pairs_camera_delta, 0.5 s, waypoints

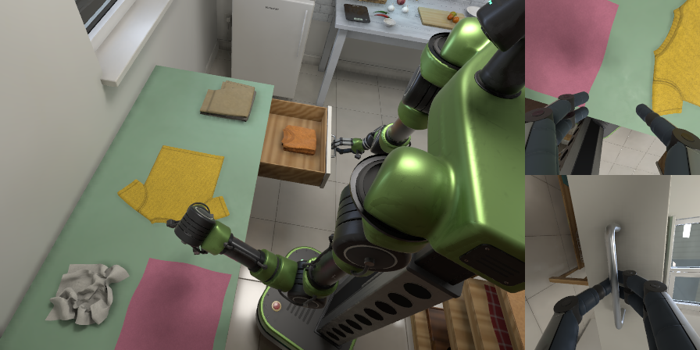R 353 -141 1540, -97 0 24, -19 -60 -78, 0, tips 0 -3 142, 12 4 145, -12 4 145. L -189 190 955, -10 57 82, -11 -82 56, 65, tips 0 42 145, 12 -41 146, -12 -41 146. Base. Camera 1190, 9 -57 -82

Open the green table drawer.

R: position x=+32 y=+5 z=+0 rotation rx=-0.1 ry=+0.6 rz=-0.4 thumb thumb_x=+0 thumb_y=+15 thumb_z=-8 index index_x=+0 index_y=-18 index_z=-10 middle middle_x=+0 middle_y=-18 middle_z=-10 | L: position x=+0 y=+0 z=+0 grip=+1 thumb thumb_x=+0 thumb_y=+0 thumb_z=+0 index index_x=+0 index_y=-1 index_z=+0 middle middle_x=+0 middle_y=-1 middle_z=+0
